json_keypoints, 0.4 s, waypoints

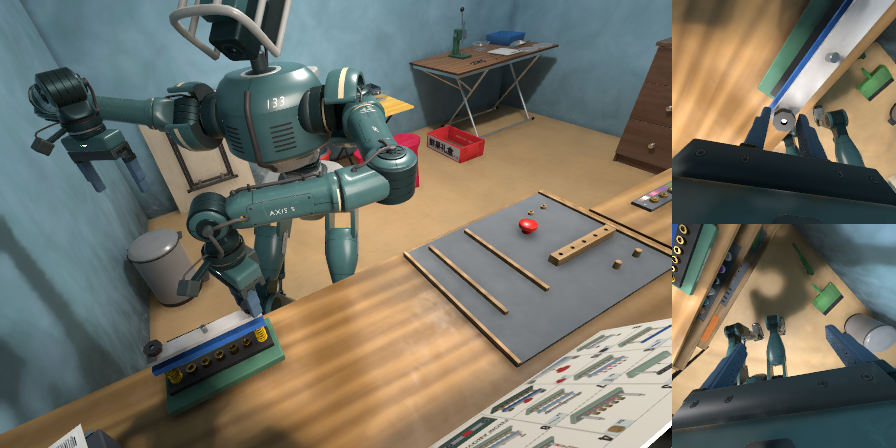R 329 -255 310, 0 0 -100, 0 -100 0, 110. L 486 72 140, 0 0 -100, -48 -87 0, 36. Base. Camera 842 384 623, -76 -24 -60, -20 97 -13
{"right": {"points": [329.4, -254.8, 429.6, 329.3, -189.8, 309.6, 329.3, -319.8, 309.6]}, "left": {"points": [485.7, 72.8, 260.5, 472.5, 47.8, 140.5, 499.7, 97.0, 140.5]}, "base": [0.0, 0.0, 0.000]}

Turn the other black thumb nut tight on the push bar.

{"right": {"points": [329.4, -254.7, 430.3, 329.4, -189.7, 310.3, 329.5, -319.7, 310.3]}, "left": {"points": [486.9, 72.9, 261.4, 498.0, 46.8, 141.5, 475.5, 98.3, 141.4]}, "base": [0.0, -0.2, 0.000]}
